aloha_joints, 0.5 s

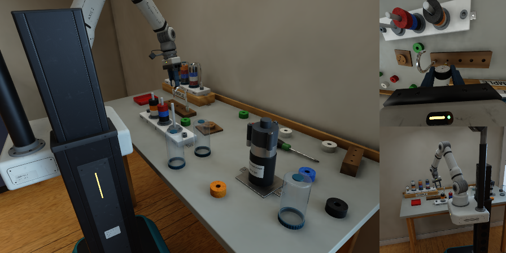R joints 65 30 110 -16 45 33, 223 -455 155, -21 -1 -98, 98 6 -21, 38. Torso joints 537. Base. Camera -808 3 465, 80 -41 -44, -48 -88 -6
[1.139, 0.525, 1.922, -0.271, 0.793, 0.568, 0.35, 0.537, 0.000, 0.000, 0.000]

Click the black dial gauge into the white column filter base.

[0.947, 0.432, 2.186, -0.293, 0.658, 0.791, 0.27, 0.537, 0.000, 0.000, 0.000]
